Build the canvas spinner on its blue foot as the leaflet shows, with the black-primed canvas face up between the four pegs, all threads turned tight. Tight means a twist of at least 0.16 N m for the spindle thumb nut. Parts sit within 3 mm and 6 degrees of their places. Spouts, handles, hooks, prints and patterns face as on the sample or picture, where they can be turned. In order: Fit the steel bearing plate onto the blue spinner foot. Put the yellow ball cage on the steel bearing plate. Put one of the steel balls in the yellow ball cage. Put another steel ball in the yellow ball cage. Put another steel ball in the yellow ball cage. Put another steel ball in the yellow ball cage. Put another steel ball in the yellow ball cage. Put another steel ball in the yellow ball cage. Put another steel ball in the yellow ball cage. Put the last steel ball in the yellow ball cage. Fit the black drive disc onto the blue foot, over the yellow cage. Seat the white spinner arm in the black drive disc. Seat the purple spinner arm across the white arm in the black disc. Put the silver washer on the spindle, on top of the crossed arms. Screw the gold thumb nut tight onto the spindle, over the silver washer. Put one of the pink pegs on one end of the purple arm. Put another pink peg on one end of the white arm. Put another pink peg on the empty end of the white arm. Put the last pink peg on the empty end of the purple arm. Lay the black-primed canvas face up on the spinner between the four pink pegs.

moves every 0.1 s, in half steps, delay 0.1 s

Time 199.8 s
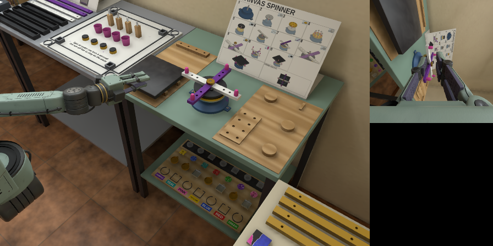C545 R459675478572522566519403511022e326661419

R460544518485478507500e495504496
R473528510490486506500e500502500
R486516504493492504500e497502499
R494506501e497498499
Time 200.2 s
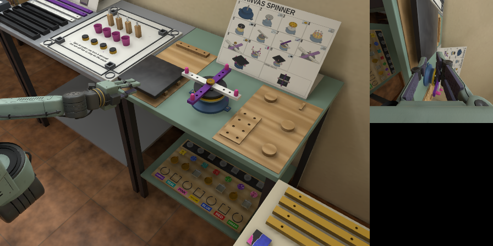C545 R450685483559533574521406526022e325663418

hold
hold
hold
hold
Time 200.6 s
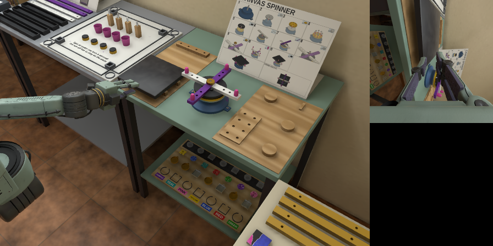C545 R449686483557534574521406527022e325662418

hold
R503498501
R503498501
hold
hold
